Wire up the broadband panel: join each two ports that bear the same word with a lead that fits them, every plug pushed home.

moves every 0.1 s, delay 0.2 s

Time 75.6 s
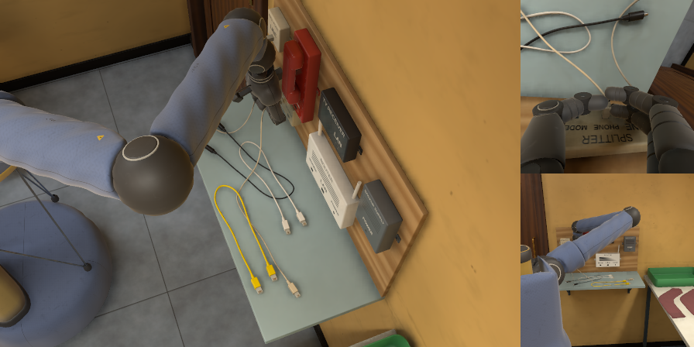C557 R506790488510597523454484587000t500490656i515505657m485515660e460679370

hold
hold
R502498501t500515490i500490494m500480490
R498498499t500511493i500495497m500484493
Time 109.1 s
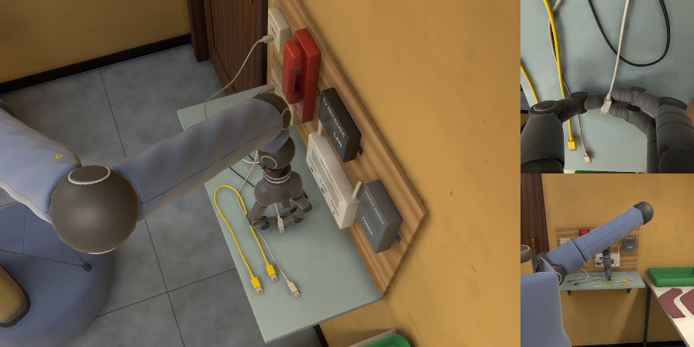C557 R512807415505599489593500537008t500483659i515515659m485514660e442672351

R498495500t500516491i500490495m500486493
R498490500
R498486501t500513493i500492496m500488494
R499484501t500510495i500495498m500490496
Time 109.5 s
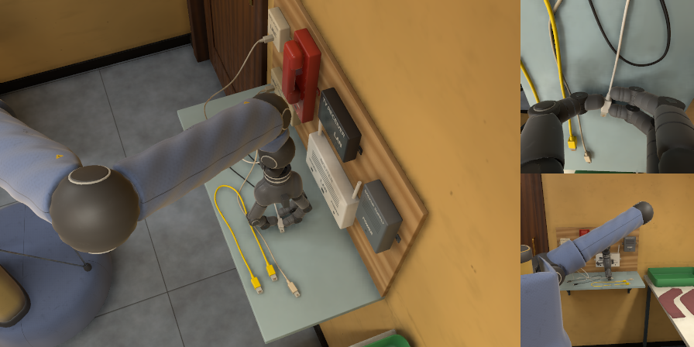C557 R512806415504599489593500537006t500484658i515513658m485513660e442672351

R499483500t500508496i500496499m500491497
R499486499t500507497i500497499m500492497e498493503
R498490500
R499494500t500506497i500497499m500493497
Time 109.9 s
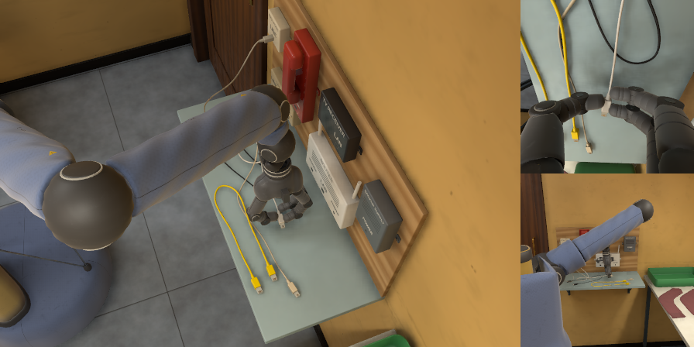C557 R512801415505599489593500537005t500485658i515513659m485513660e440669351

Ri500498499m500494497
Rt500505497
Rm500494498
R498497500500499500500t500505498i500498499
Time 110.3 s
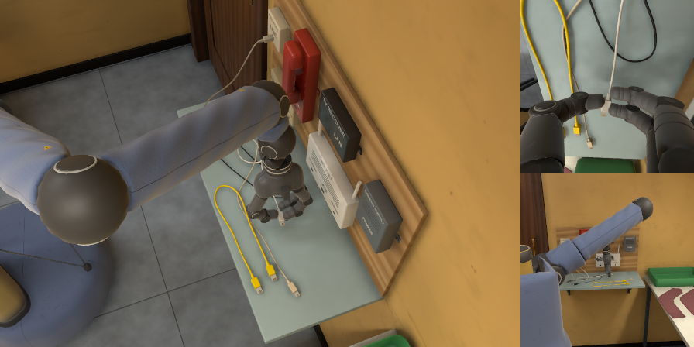C557 R512798415504599489593500537006t500485659i515513659m485513660e439666352

R498492501500493500500m500495498
R498486502499487500500t500504498
R496483504499480499500
R495482505499475499500
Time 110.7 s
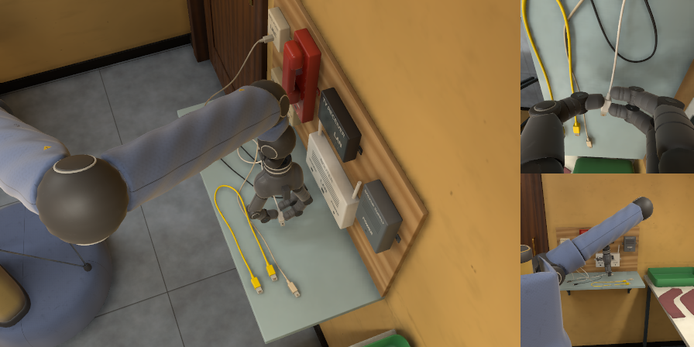C557 R512798415505599489591500540006t500484659i515513659m485513661e439666352

R495483507500472499500t500505497m500494497
R495486509500471499500
R496489510500471499500t500506497i500497499
R496490511500472499500
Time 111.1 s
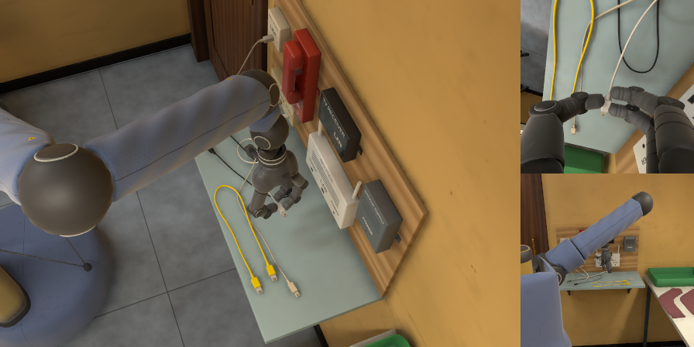C557 R511791417509599491573500569006t500484659i515513659m485513661e435660352

R496492512500472499500e495493501
R497492512500472499500
R497494513500471499500
R499495513500471499500
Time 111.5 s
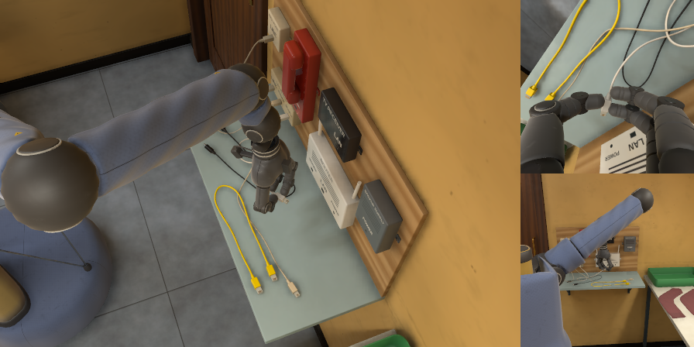C557 R510788422513599495539499592006t500484659i515513660m485513661e431656352

R502496513501472499500
R505497512501472499500
R508499512501472498500t500505497
R510500511500473498500e506502504
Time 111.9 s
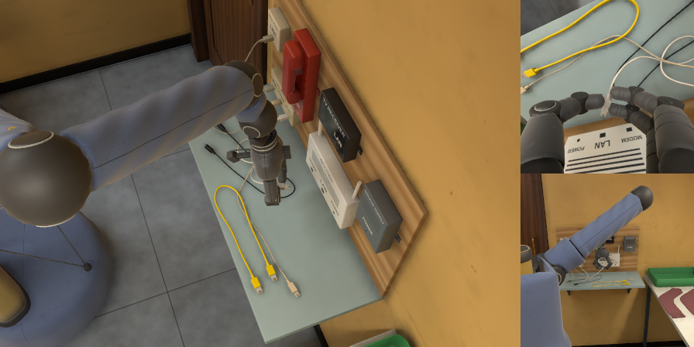C557 R510786427515599501498499600006t500484659i515513660m485513661e430654352

R510500509500478499500
R509499506501483499500
R506499503501489500500
R504499502501493500500t500504498i500498499m500495498
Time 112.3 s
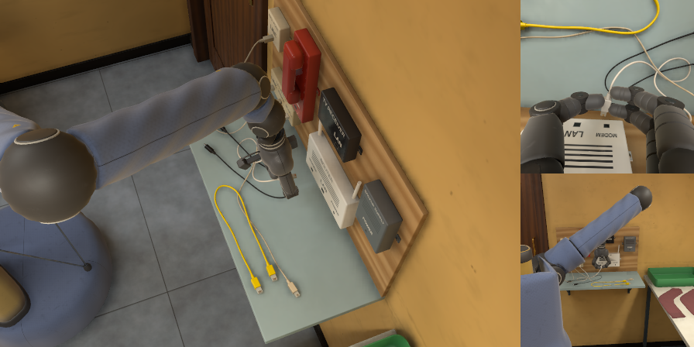C557 R514786432515599507461499592006t500484659i515513660m485513661e432654354

R503499502500496499500i500499499
R501499501500498499500
hold
R499498500500499500500
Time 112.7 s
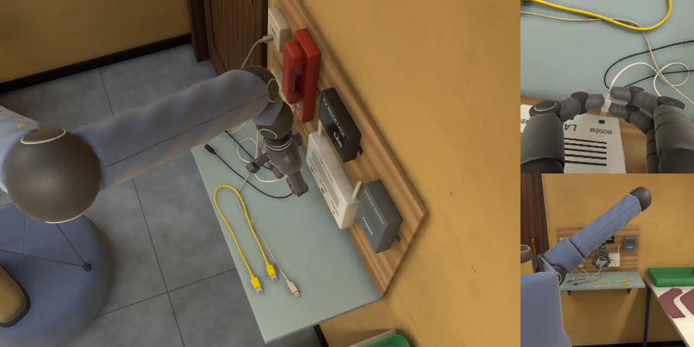C557 R517787433514598510450498587006t500484659i515513660m485513661e433654354

hold
hold
hold
R501499502500499500500
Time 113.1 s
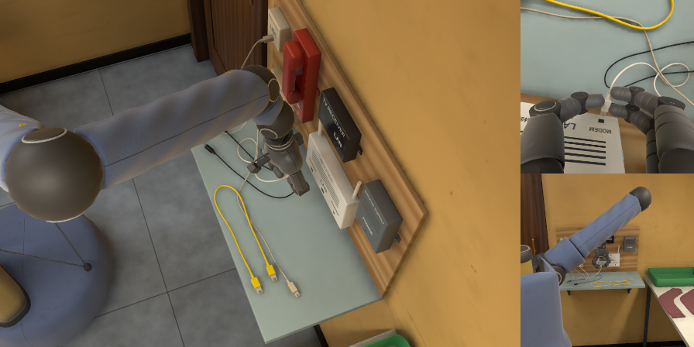C557 R517787433514598510449498586006t500484659i515514659m485513661e433654354

R504498503500498501500
R508498504499498501500
R510499505
R509499505500499500500
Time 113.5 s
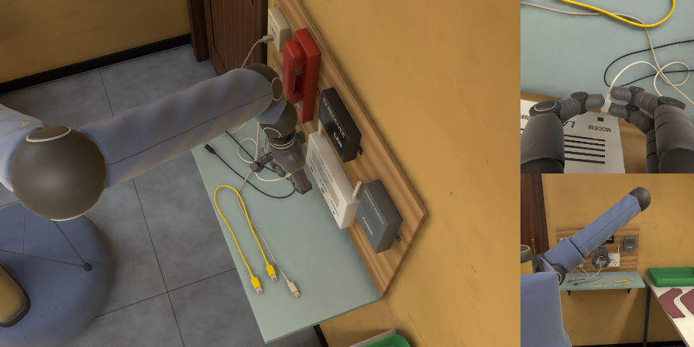C557 R518787434513599510447498585006t500484659i515514659m485513661e434655355

R506500503
R504500502
R503501502
R502502502
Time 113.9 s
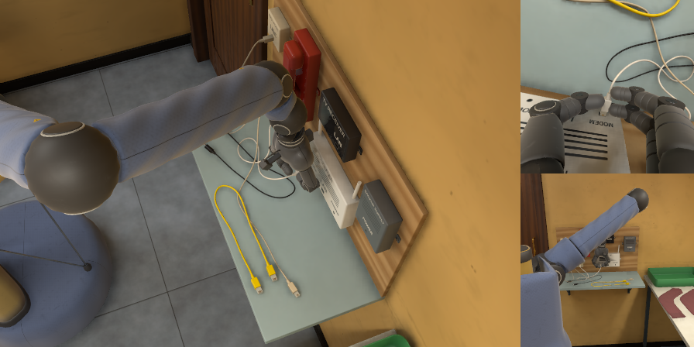C557 R522787436512599510446498584006t500484659i515514659m485513661e437656358

R501502501
R500502501
R500501501
R501500501i500497499
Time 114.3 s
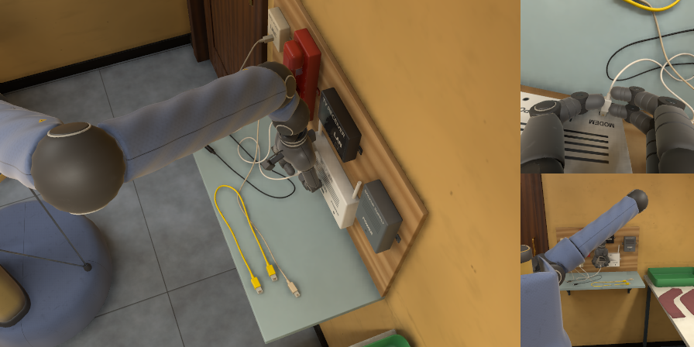C557 R524789437512599510446498584006t500484659i515514660m485513661e439657359

R501499501
R502497501
R503495502t500505497m500494497
hold
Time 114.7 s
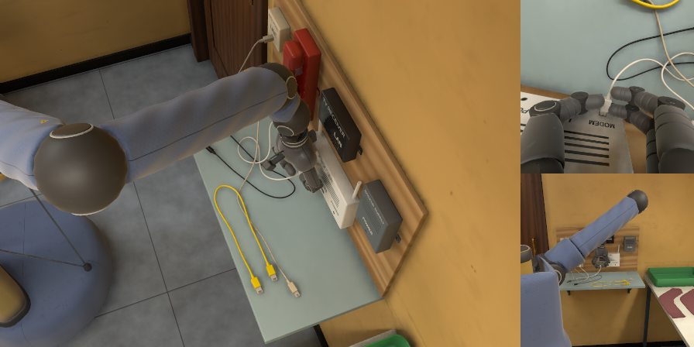C557 R524790437513599510446498584006t500484659i515514660m485513661e440658359

R501496501t500506497
hold
Ri500497499
hold
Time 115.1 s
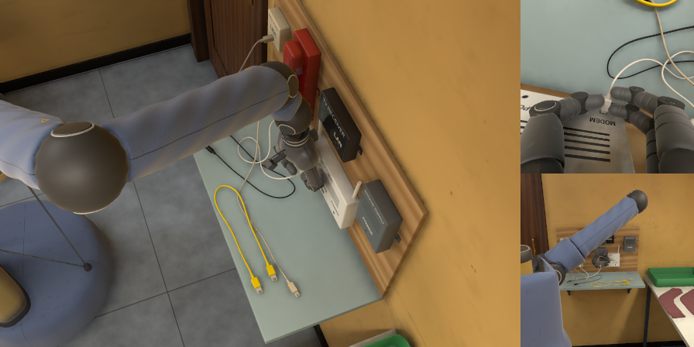C557 R525789437512599510446498584006t500484659i515514659m485513661e440658359

hold
R499498501t500504497i500498499m500495497
R499499500t500501498i500501500m500500498
Rt500496499i500505500m500505499
R499498500t500495500i500506501m500507499
R497498499500502500500t500495500i500505501m500506500
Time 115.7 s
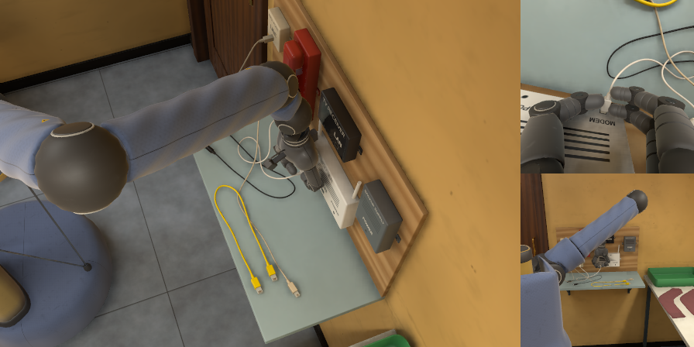C557 R525789437512599510446498584006t500484659i515514659m485513661e440658359

R495499498499503499500
R494499498499504499500t500499500i500501500m500501500
R494499498499504500500
R494499498500504500500
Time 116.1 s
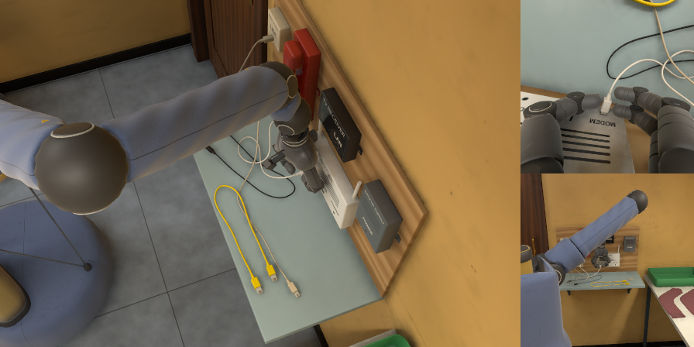C557 R524789437513599509448499585018t500479658i515519660m485520660e440658359

R495500498500504500500
R496499498
hold
hold
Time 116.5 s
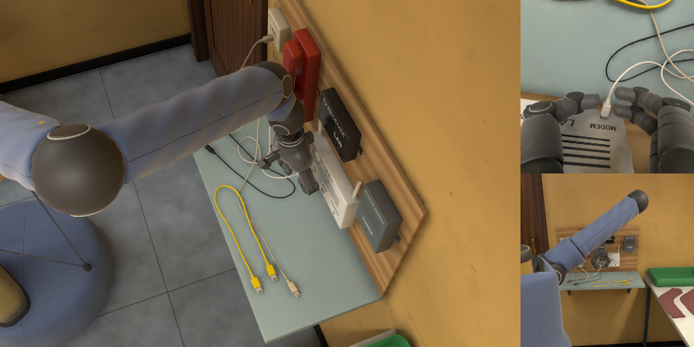C557 R523790436514599508453499588018t500479658i515520660m485520660e439658358

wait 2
R498499500t500505500i500495500m500495500
hold
Rt500505500i500495500m500495500
Rt500503500i500495500m500495500
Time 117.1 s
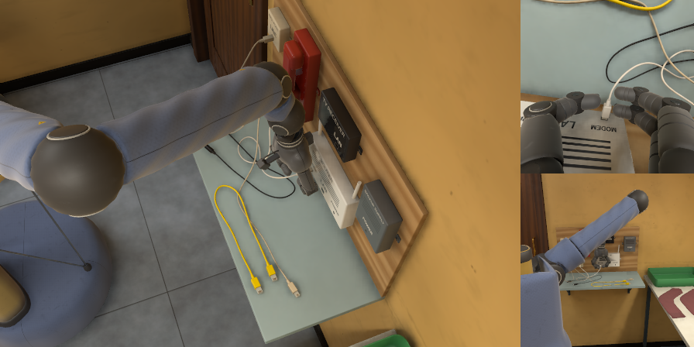C557 R522790436514599508454499589018t500479658i515520660m485520660e439658358

Rt500503500i500495500m500500499
Rt500503500i500495500m500501500
Rt500501500i500495500
Rt500498500i500495500
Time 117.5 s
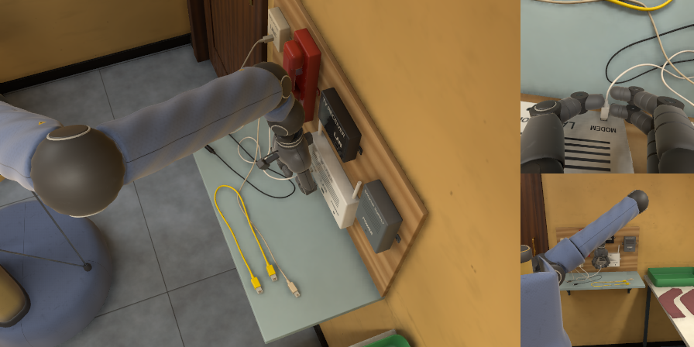C557 R522790436514599508454499589006t500484658i515513660m485514660e439658358

R500498500i500495500
R501498501i500494500
R504499502t500504498i500497498m500497499
R507499503t500512494i500493495m500491496
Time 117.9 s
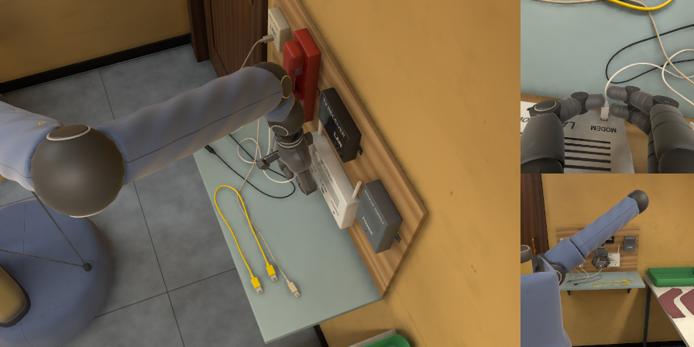C557 R522790436514599508454499589005t500484659i515508661m485515660e439658358

R509498504t500518489i500488491m500486492
R510497505t500519488i500486491m500484491
Rt500517489
R506498504
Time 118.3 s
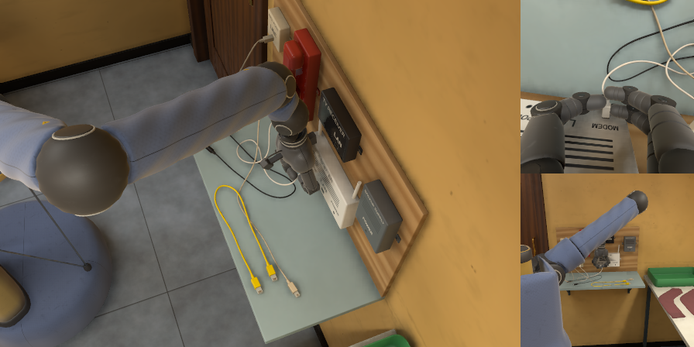C557 R524790436513599508454499589000t500488657i515505659m485514660e441659359

Rt500516490
hold
R505497503
R502498501t500510494i500496496m500489494
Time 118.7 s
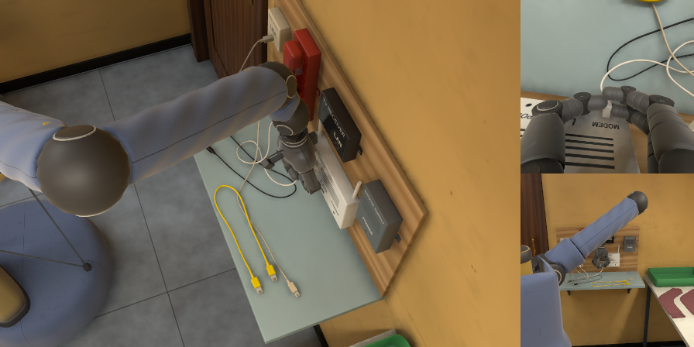C557 R525790436514599508454499589000t500489656i515502657m485515659e441659359

R498499500t500498500i500509501m500498499
R498499500t500490502i500518502m500505500
Rt500488503i500518503m500506501
Rt500489503i500515502m500507501
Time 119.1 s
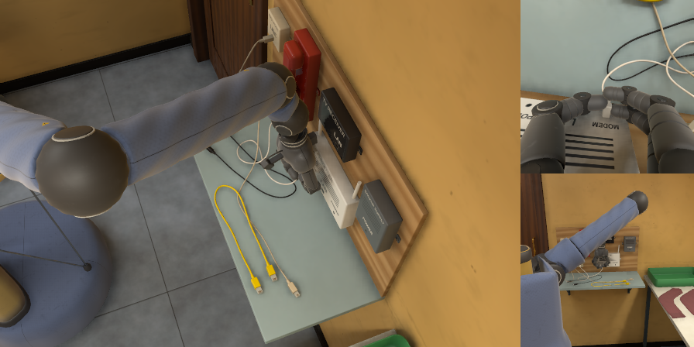C557 R525790436514599508454499589000t500488656i515505657m485515659e440659359

Rt500495501i500506501m500504501
Rt500499500i500501500m500501500
Rt500501500i500498500
hold
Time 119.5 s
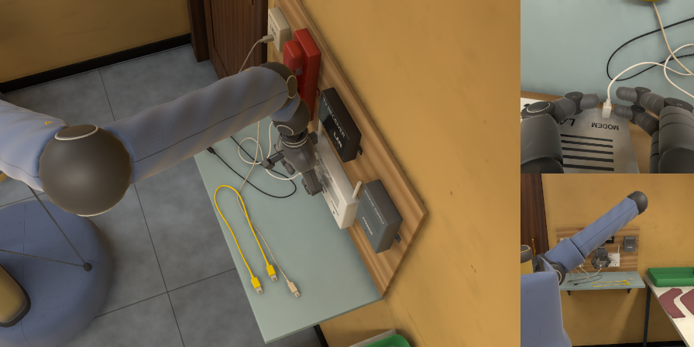C557 R525791436514599508454499589023t500476659i515523660m485522660e441659359

Rt500501500
hold
hold
R496495499i500501500e499497502
R493491498e496494501
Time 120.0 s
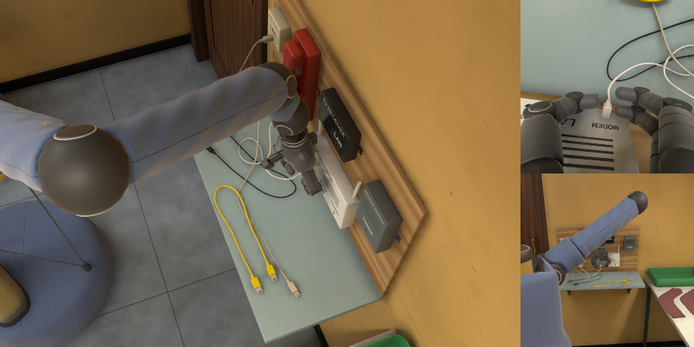C557 R525790436514599508454499589021t500477659i515521660m485522660e440659359

R486486495e490493495
R480484491
R474484482500502500500
R471485473500506500500
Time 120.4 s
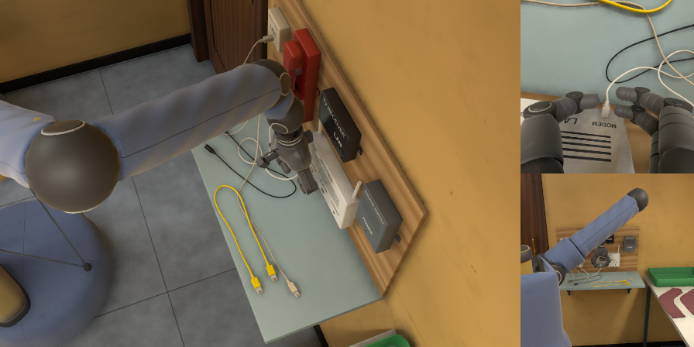C557 R521787435514599508454499589022t500477659i515522660m485522660e437656358

R476489463499515500500
R485491456499523501500
R494495456500527502500e483496489
R498496459500529502500
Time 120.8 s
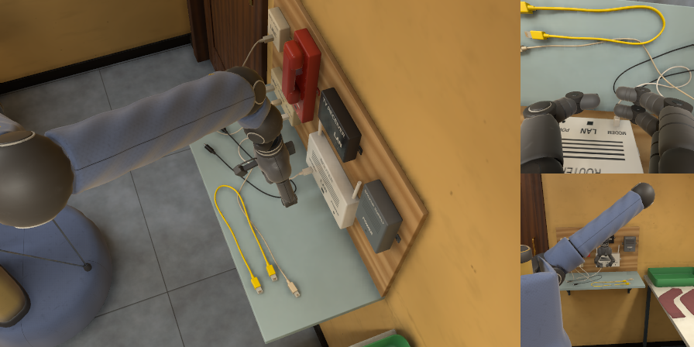C557 R512782425515599506463500593022t500477659i515522660m485522660e425651350

R500498463499529501500
R501498464499529501500
R502499464500529501500
R503500464500530501500
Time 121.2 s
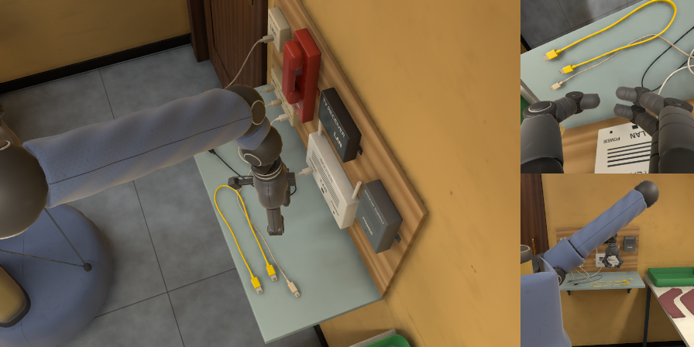C557 R511781405514599499508500600022t500477659i515522660m485522660e418649346

R504503464500530501500
R505505464500529501500
R506509462500528501500
R506514462499527500500
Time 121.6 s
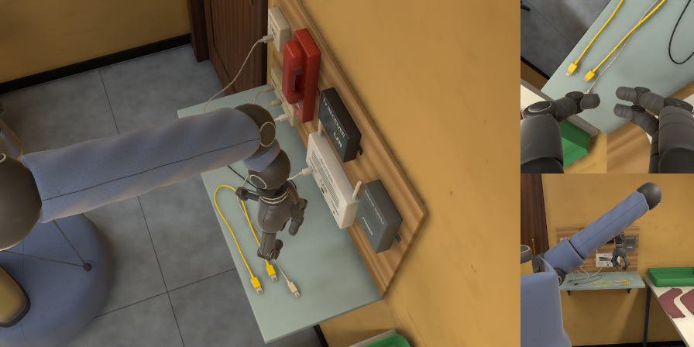C557 R513782390511599494550499587022t500477659i515522660m485522660e416651343

R504517472499521500500
R502517484500513500500
R500512493500507500500
R499506498
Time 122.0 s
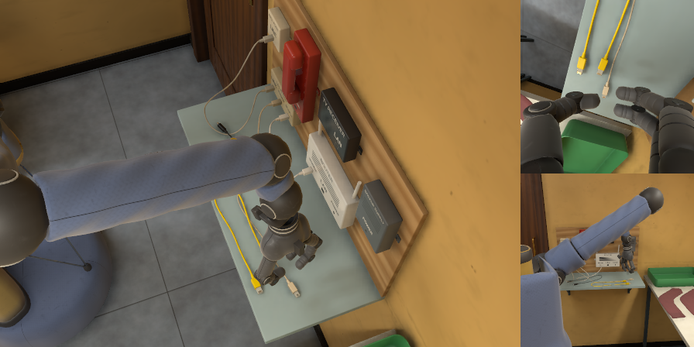C557 R515788377508599491575500567022t500477659i515522660m485522660e418656340

R499502500499501500500
hold
hold
hold
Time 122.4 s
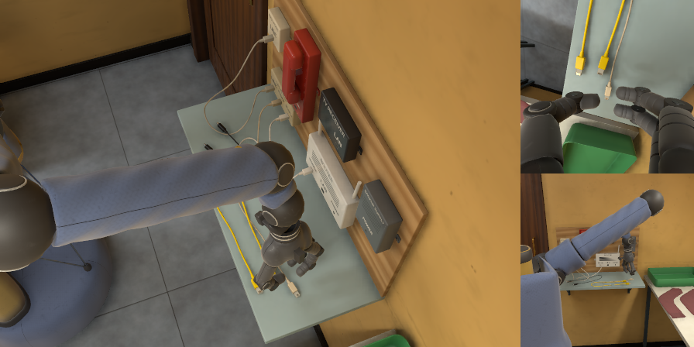C557 R516792375507599490579500561022t500477659i515522660m485522660e419659340

R500506500500501499500
R502514499
R502522498e512513500
R502524498500501499500e513514501
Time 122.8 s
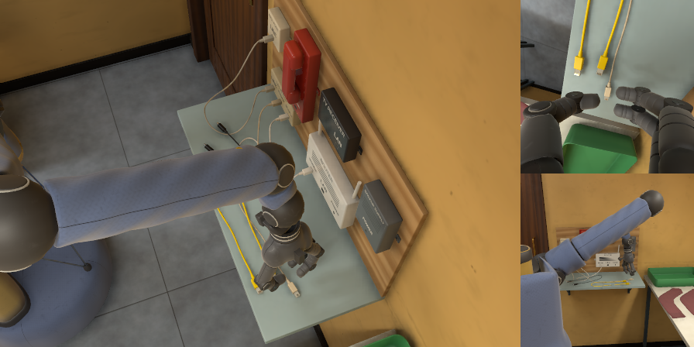C557 R516794375508599490580500561022t500477659i515522660m485522660e420659340

R501521499
R500516500
R499510500
R498506500
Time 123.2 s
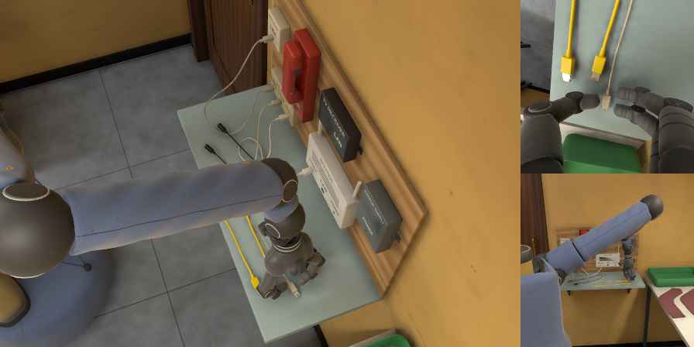C557 R517804374508599490580500560022t500477659i515522660m485522660e424664339

R498503500
R498502500
Ri500500501
Rt500499500
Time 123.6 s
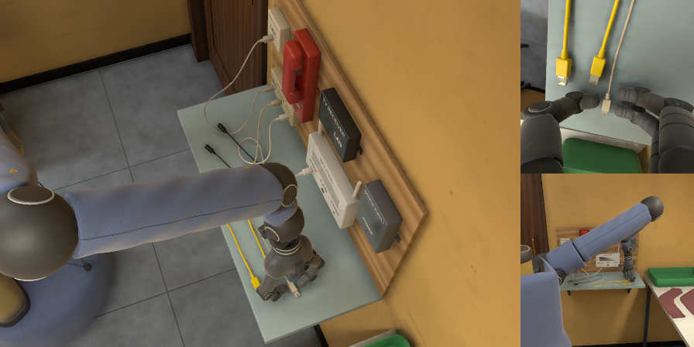C557 R517807374508599490580499560021t500477659i515522659m485522660e425665339

Ri500500502
hold
Rt500504500i500497502m500496500
R498500500t500505500i500496501m500495500
Rm500495500
R498499500t500504500i500496501m500495500
Rt500503500i500496501m500495500
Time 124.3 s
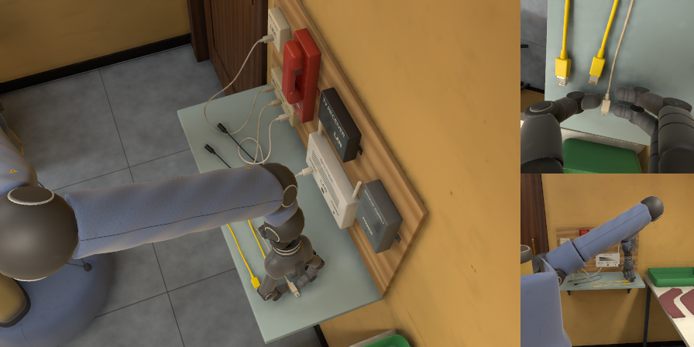C557 R517807374508599491580499560016t500480659i515519659m485519660e425666339

Rt500503500
Rt500499500i500501501m500499500
Rt500506496i500495498m500494497
Rt500513492i500490496m500488494
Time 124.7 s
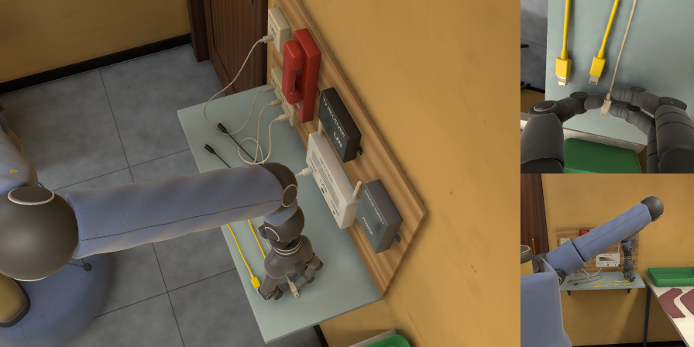C557 R517806374508599490580499560008t500483659i515515659m485514660e425666339

R498497500t500515490i500488494m500487492
R499494500t500513493i500491496m500488494
R499490500t500511494i500493497m500490495
R499487500t500508496i500496499m500492497
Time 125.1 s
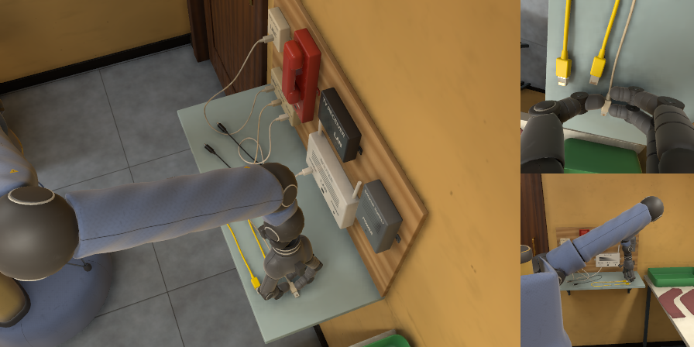C557 R517807374508599490580499560006t500485658i515513659m485513660e425665339

R498484500t500507496m500493497
R498483500t500506497i500496499
R499485500i500497498m500494497
R499489501t500505498i500497499m500494498
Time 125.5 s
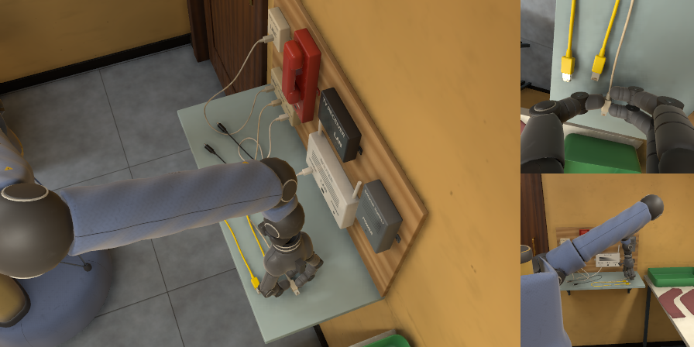C557 R517803374508599490580499560005t500485658i515513659m485513660e423663339

Rm500495498
hold
Rt500505498i500498499
Rt500504498
